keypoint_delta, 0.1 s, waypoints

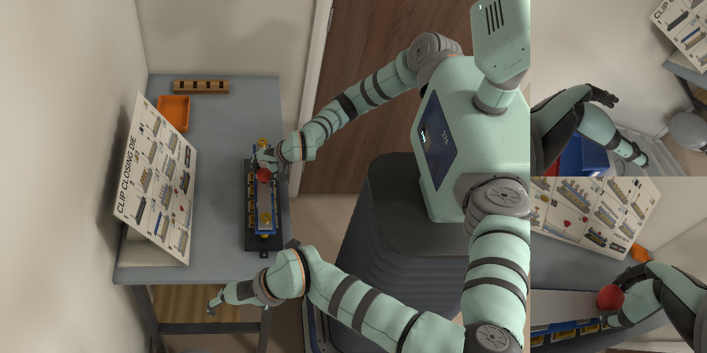R 52 1044 824, 0 100 -1, -79 0 61, 39, tips 13 12 104, 21 65 105, 5 64 105. L -5 872 359, 0 100 0, 100 0 3, 81, tips 13 10 103, 18 -89 104, 3 -90 105. Base. Camera 1195, 4 79 61, 100 -5 0

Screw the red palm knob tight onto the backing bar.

R500500500515500519486500481t500499500i500501500m500501500 L500500501499500499499500500 B500500500
